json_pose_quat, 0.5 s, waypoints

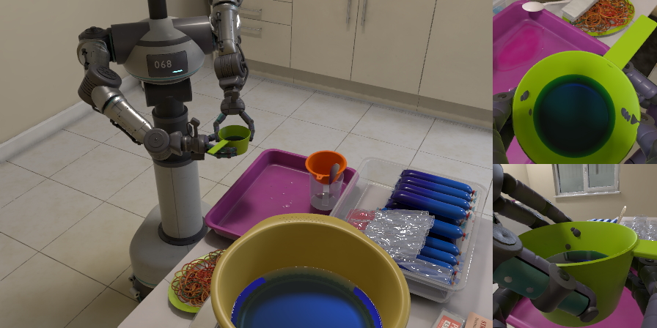R 473 100 150, 25 97 0, 97 -25 0, 62, tips 0 -37 96, 8 39 97, -8 35 97. L 472 105 164, 71 -12 -69, -17 -99 0, 63, tips 0 39 96, 8 -37 97, -8 -35 97. Camera 1437 -108 755, -80 20 -56, 25 97 -2
{"right": {"position": [0.473, 0.100, 0.150], "rotation": [0.434, -0.556, -0.435, -0.560], "gripper": 0.062, "thumb": [0.000, -0.037, 0.096], "index": [0.008, 0.039, 0.097], "middle": [-0.008, 0.035, 0.097]}, "left": {"position": [0.472, 0.105, 0.164], "rotation": [0.034, 0.917, -0.079, 0.390], "gripper": 0.063, "thumb": [0.000, 0.039, 0.096], "index": [0.008, -0.037, 0.097], "middle": [-0.008, -0.035, 0.097]}}

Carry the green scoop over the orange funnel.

{"right": {"position": [0.474, 0.099, 0.150], "rotation": [0.438, -0.557, -0.435, -0.555], "gripper": 0.045, "thumb": [0.000, -0.024, 0.096], "index": [0.008, 0.028, 0.098], "middle": [-0.008, 0.023, 0.097]}, "left": {"gripper": 0.050, "thumb": [0.000, 0.028, 0.097], "index": [0.008, -0.028, 0.098], "middle": [-0.008, -0.028, 0.097]}}
